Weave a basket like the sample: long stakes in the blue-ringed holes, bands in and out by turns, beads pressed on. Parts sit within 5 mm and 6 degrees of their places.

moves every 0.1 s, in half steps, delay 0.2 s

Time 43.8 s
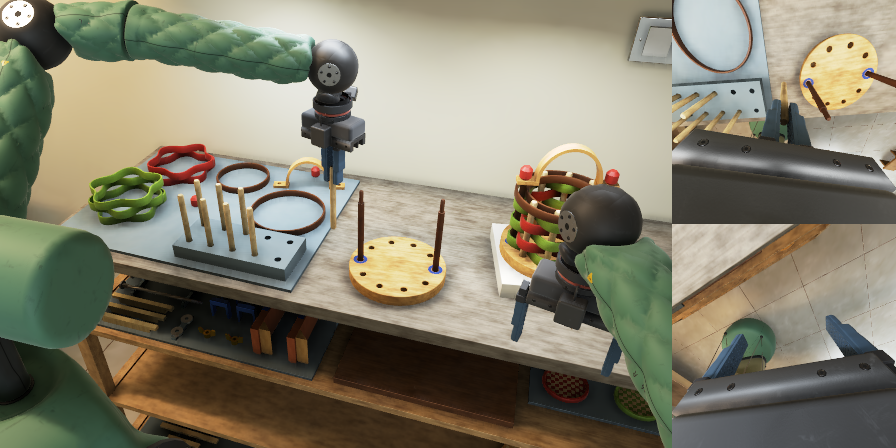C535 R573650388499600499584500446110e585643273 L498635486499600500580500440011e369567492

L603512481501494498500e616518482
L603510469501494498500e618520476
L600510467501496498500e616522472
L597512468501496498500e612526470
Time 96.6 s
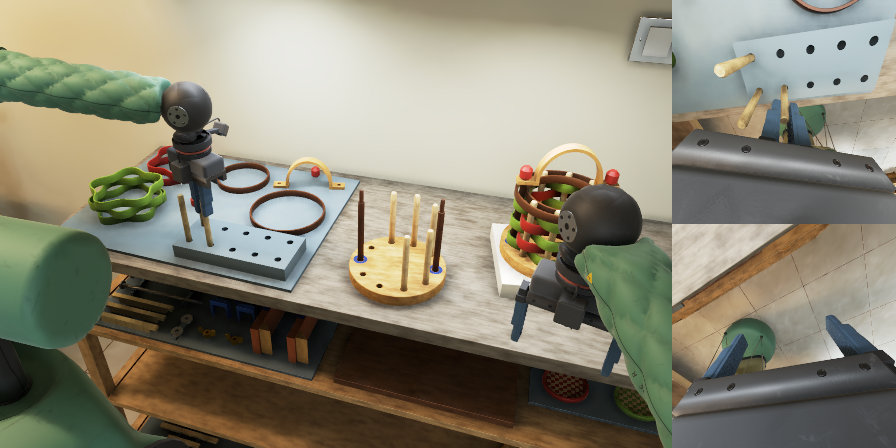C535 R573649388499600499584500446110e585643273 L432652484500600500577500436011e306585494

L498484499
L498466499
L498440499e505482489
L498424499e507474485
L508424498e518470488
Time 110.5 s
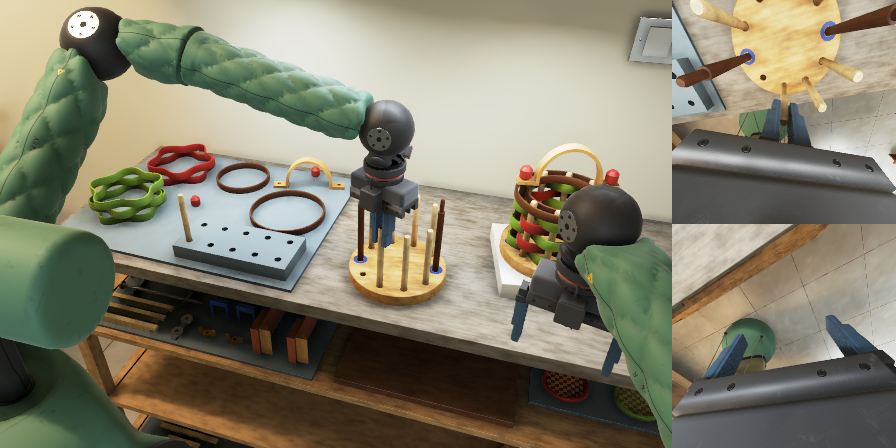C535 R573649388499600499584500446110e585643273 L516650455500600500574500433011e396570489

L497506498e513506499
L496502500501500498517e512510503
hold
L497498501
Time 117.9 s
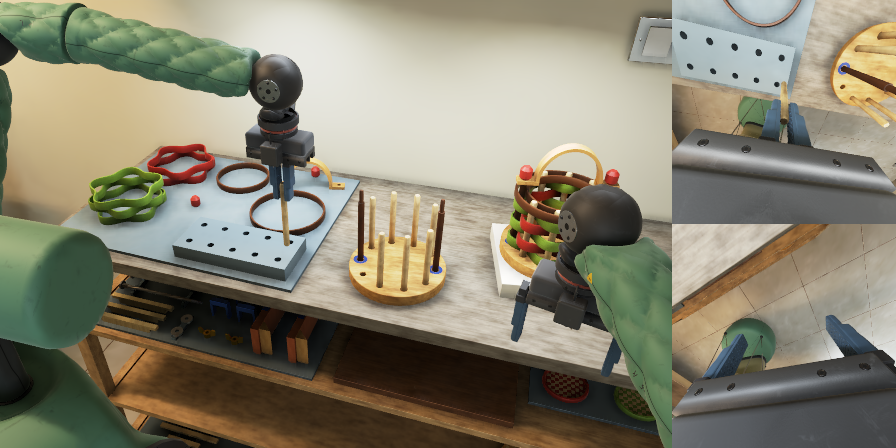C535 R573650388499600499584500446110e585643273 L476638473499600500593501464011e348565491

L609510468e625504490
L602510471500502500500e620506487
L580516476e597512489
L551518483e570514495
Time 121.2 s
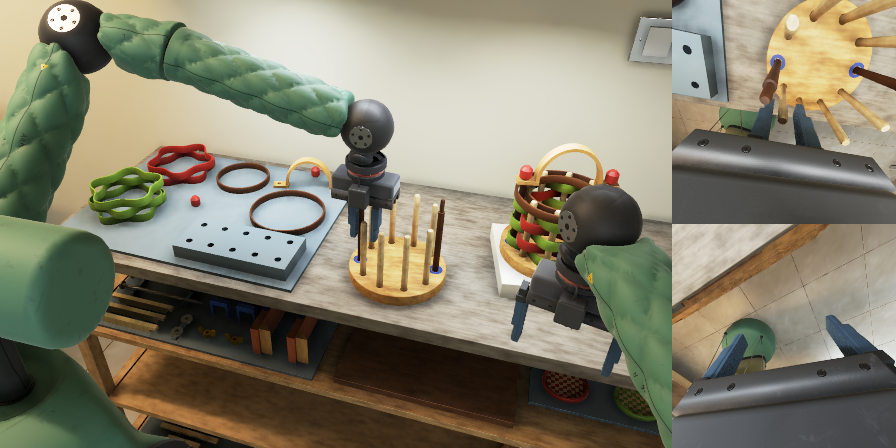C535 R573650388499600499584500446110e585643273 L509653463500600501593500462028e388567489

hold
hold
L496480500e508498495
L496460500e503494492
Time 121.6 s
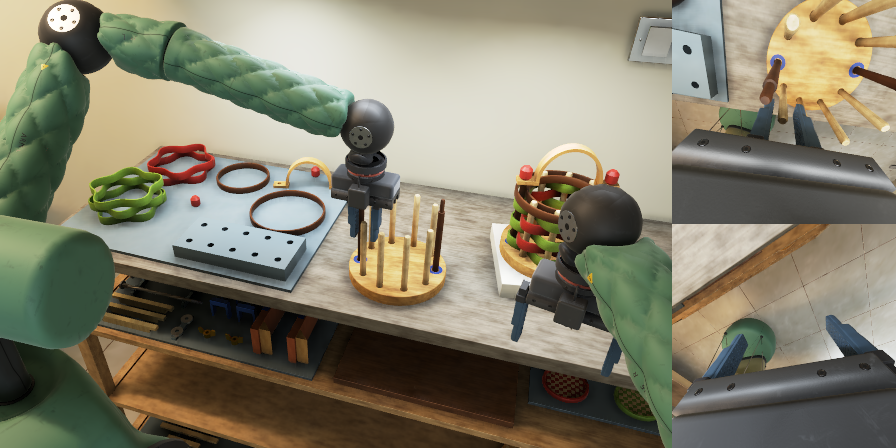C535 R573650388499600499584500446110e585643273 L509653463500600501593500462028e388567489

L493440500e497488491
L484434502e488488492
L464446508500498500500e471490498
L441470517500494500500e452496507
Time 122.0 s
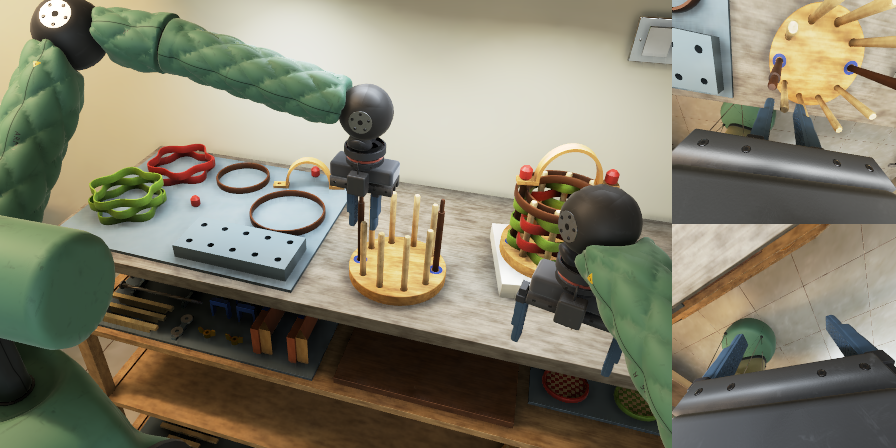C535 R573649388499600499584500446110e585643273 L508644463500600501593500462028e387565487

L417496530500490500500e431504518
L400506540500490500500e415508521
L390512548500490500500e404516524
L390514553500490500500e402518523
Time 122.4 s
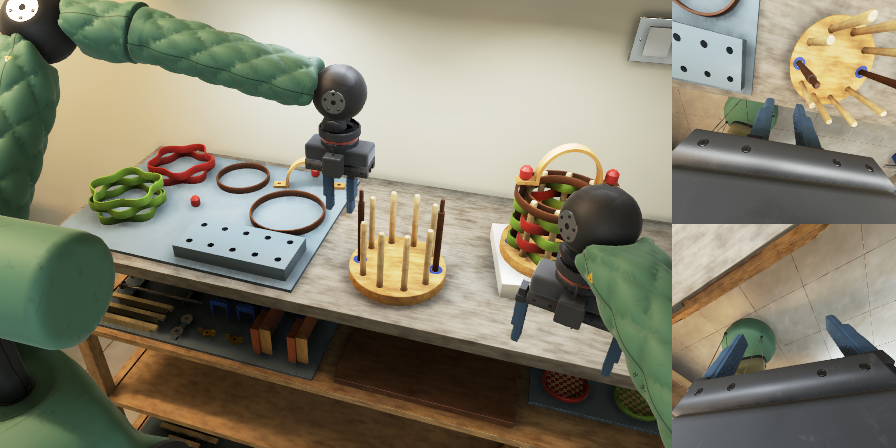C535 R573649388499600499584500446110e585643274 L496640468500600501594500467028e375563488

L393514552499488502500e404522519
L394514553499488502500e406526516
L395514556500490500500e405532515
L395512556500490500500e404532512
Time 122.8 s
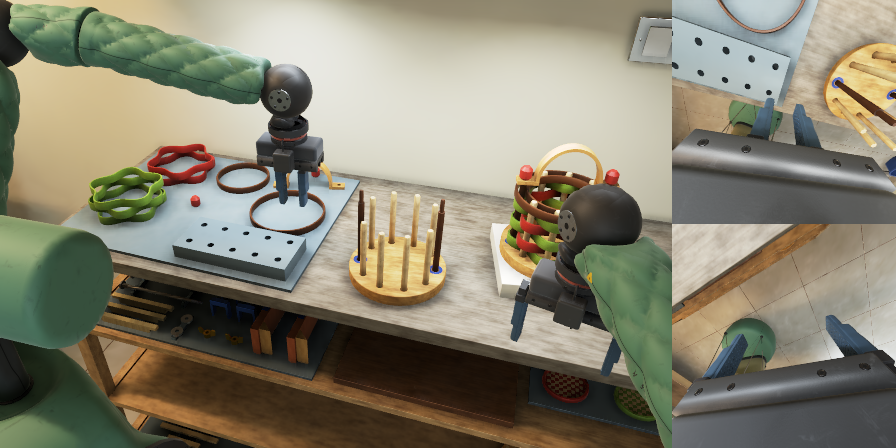C535 R573649388499600499584500446110e585643273 L474643479500600500597500474028e352566492

L398512555500488500500e407534507
L397514557502488501500e409540505
L394514560501488503500e406544501
L395512559499490502500e408552502
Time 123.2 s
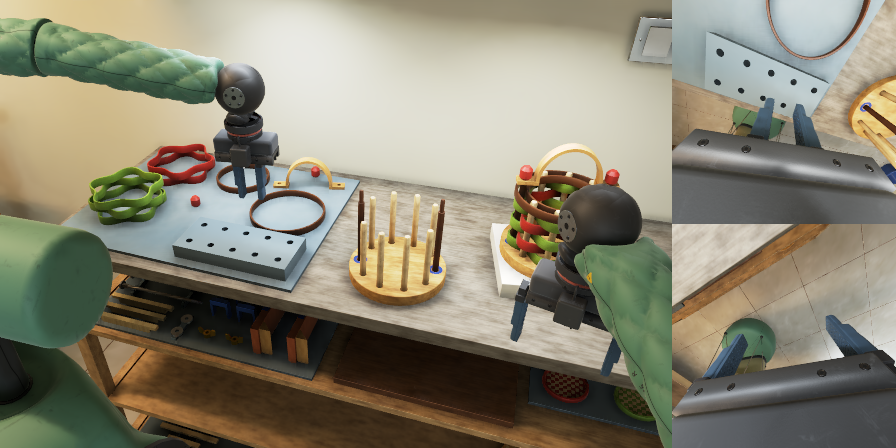C535 R573649388499600499584500446110e585643273 L453646490501600500598499482028e330572493

L397514557500490500500e408578514
L395514559500488500500e406586513
L398514558500488500500e415572500
L398514558502490501500e417576496
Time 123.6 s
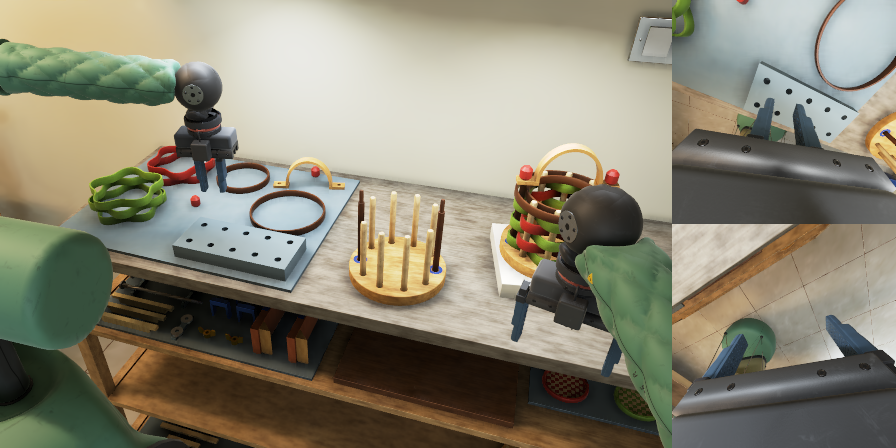C535 R573649388499600500584500446110e585643273 L432650503500600500599500489028e308584494

L398512555502490501500e420588498
L393514559499488502500e422586492
L395514559500488500500e428572482
L403516554502490501500e436560478
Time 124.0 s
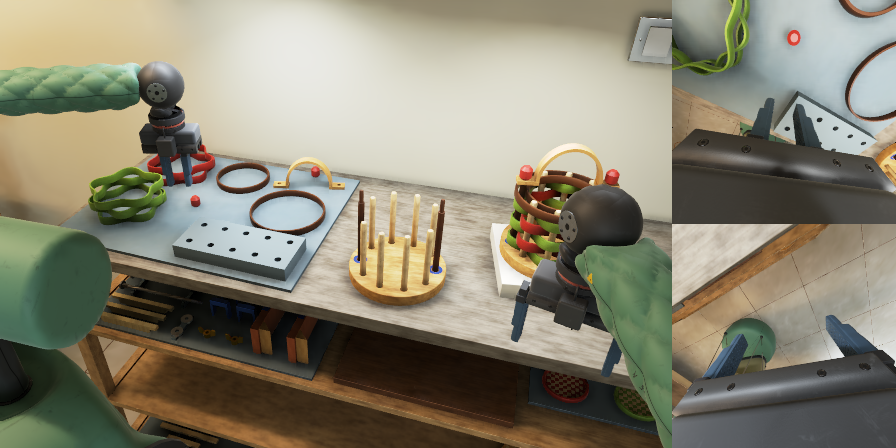C535 R573649388499600500584500446110e585643273 L411653515500600500600500497028e289602493

L422518540502492501500e453548481
L447520527
L474518511
L491516503
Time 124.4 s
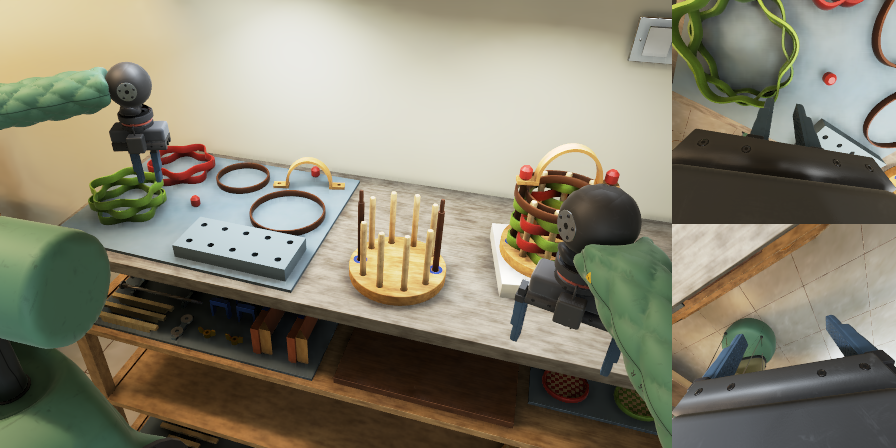C535 R572649388499600499584500446110e585643273 L393657525500600500600500504028e274615488

L498508499500498500500
hold
L499496497500500500500
hold
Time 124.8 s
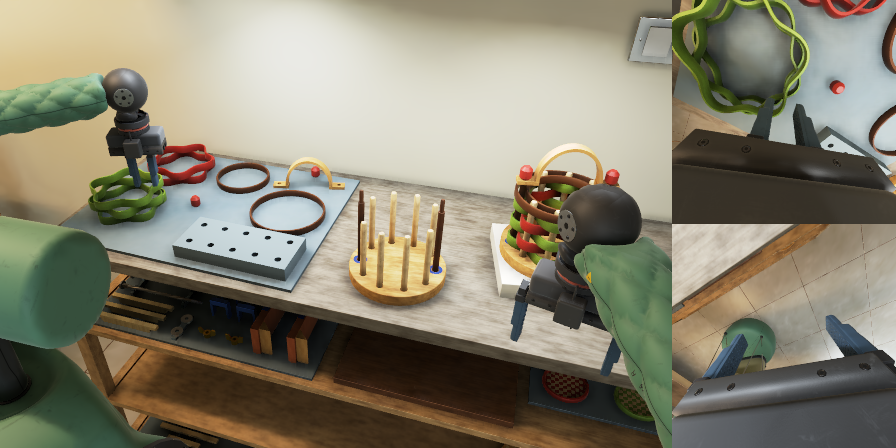C535 R573649388499600499584500446110e585643273 L391660526500600500600500505028e271619487

L500500500
L500510500
L498520499500498500500
L498528496
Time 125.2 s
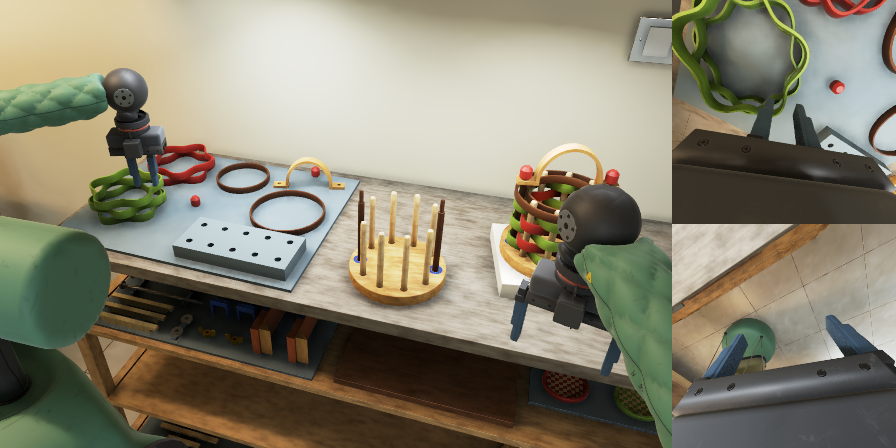C535 R573649388499600499584500446110e585643273 L391660526500600500600500505028e271619487

L498526499
L498516499
hold
hold
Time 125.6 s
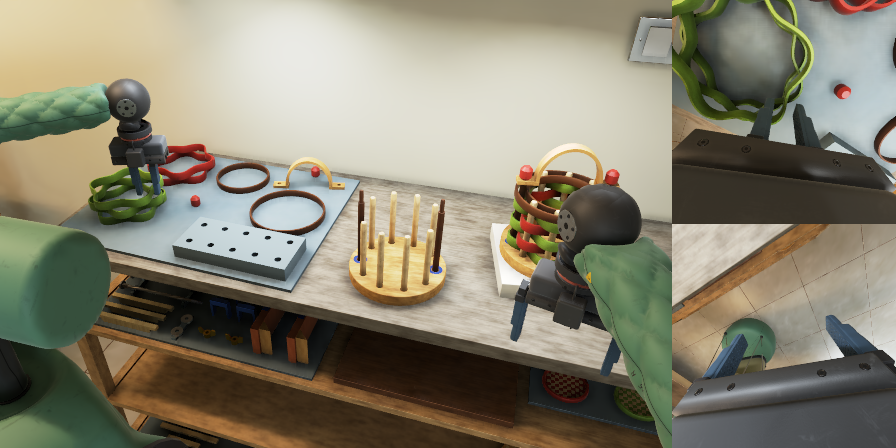C535 R573649388499600499584500446110e585643273 L391666526500600500600500505028e271621488

L498496499500500500472
hold
L500498500
hold
hold
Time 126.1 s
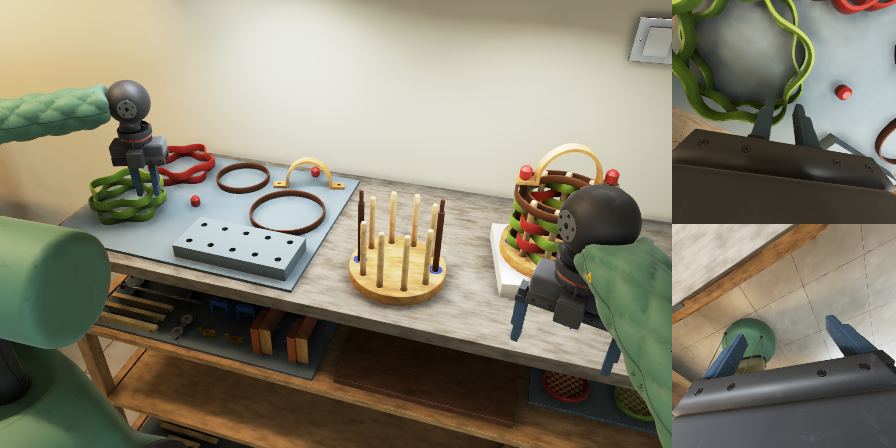C535 R573649388499600499584500446110e585643273 L391666526500600500600500505016e271621488

hold
L498482499
L500466496e509480501
L515454488500504500500e520466506
L536454478500510500500e535456513
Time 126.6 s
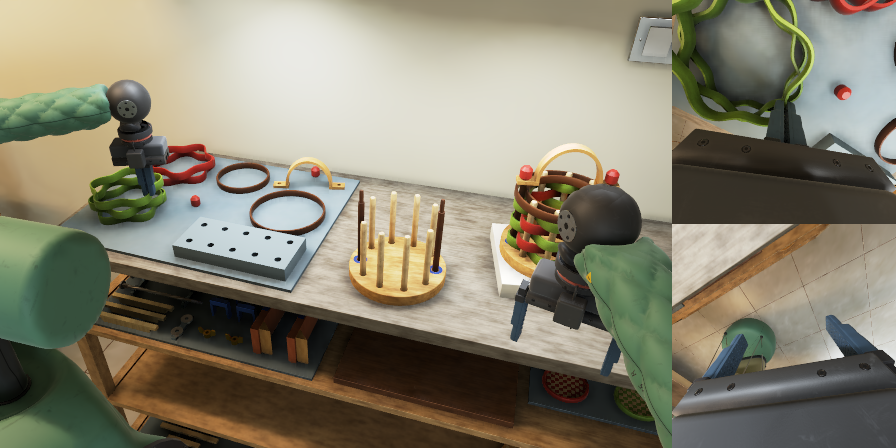C535 R573649388499600499584500446110e585643273 L391665526500600500600500505003e271621488

L564458463500520500500e554446523
L585464450500526500500e571438529
L596466443500528500500e582432532
L599468443500530500500e588434530
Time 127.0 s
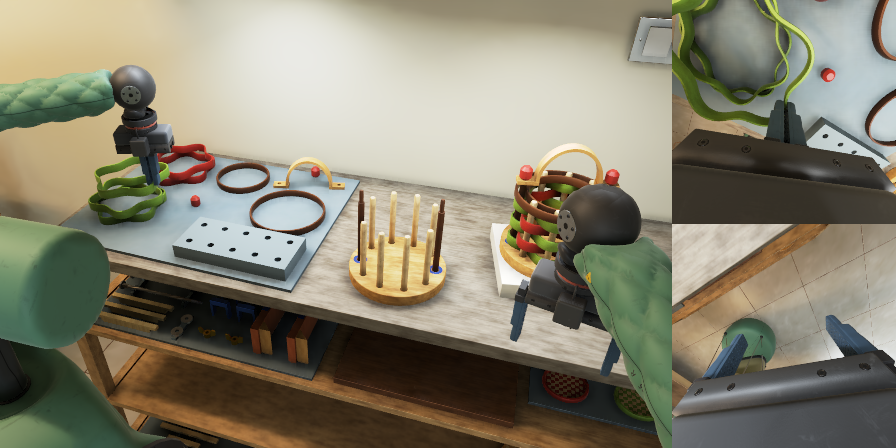C535 R573649388499600499584500446110e585643273 L398656522500600500600500498003e277613490

L596468443501530498500e590438527
L595468445501528498500e592442524
L595468445498528499500e595444523
L596468443498530499500e600448522
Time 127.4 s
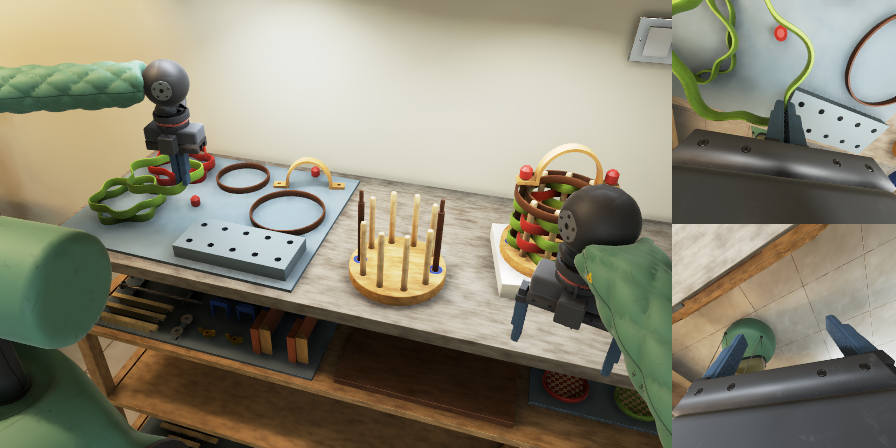C535 R573650388499600499584500446110e585643273 L418650511499600500597501478003e293599495

L595468445500530500500e601450517
L595468445501530498500e605456515
L594468446498528499500e604462512
L592468445498528499500e605466511
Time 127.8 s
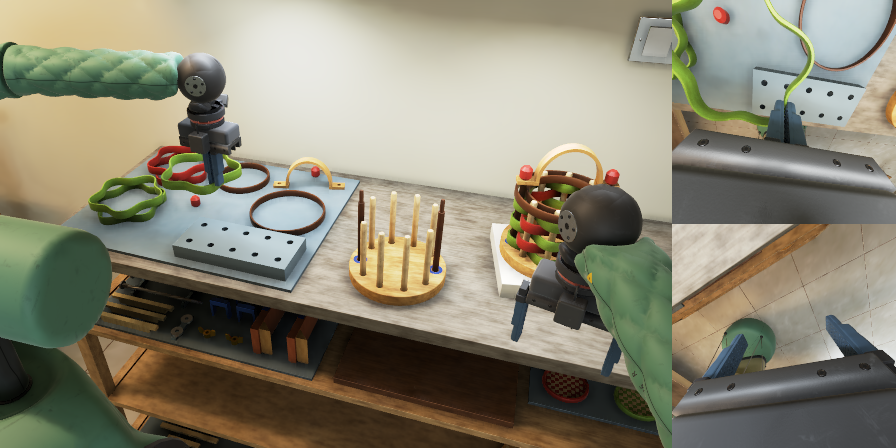C535 R573650388499600499584500446110e585643273 L439644499499600500591501458003e313588498

L593468444501528498500e608466506
L595468442501530498500e609470504
L595468445500528500500e612474501
L594470446498528499500e611478498
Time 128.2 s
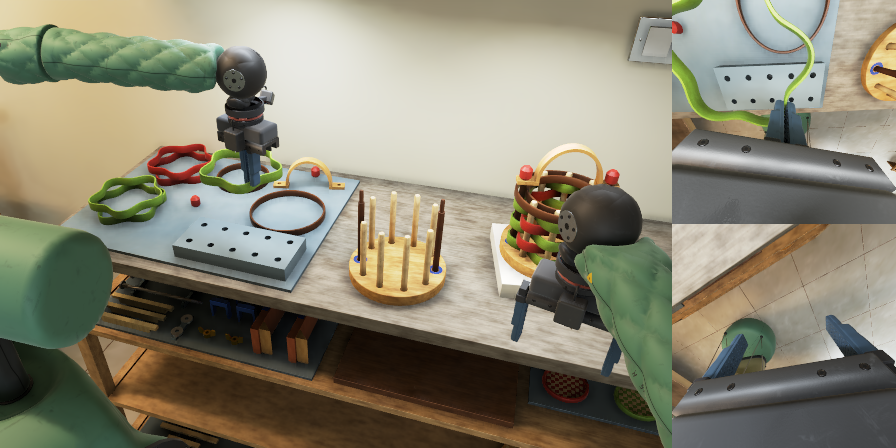C535 R573649388499600499584500446110e585643273 L459638488499600500580501440003e333580500

L595470445499530497500e613482494
L593470444501530498500e612486492
L595474445501528498500e616490489
L595480445500528500500e616496487
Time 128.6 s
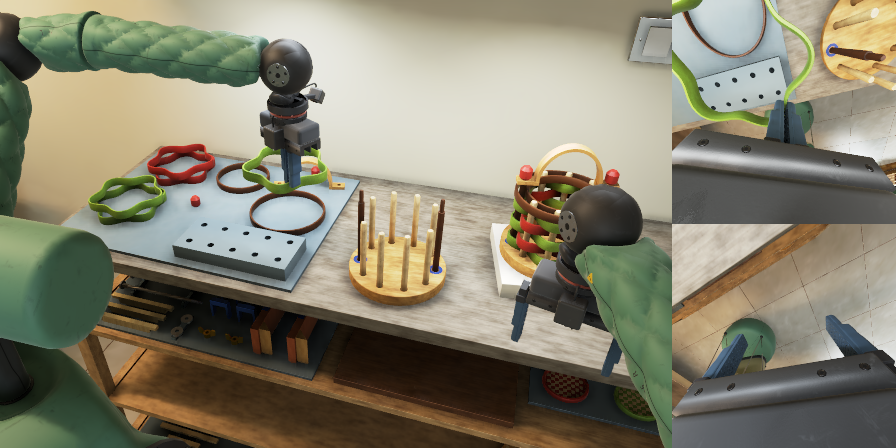C535 R573650388499600499584500446110e585643273 L479632476500600500566500425003e354574498

L599484443500530500500e620500484
L595488445500530500500e616504482
L595488445499530497500e614506478
L592492445499528497500e612512475
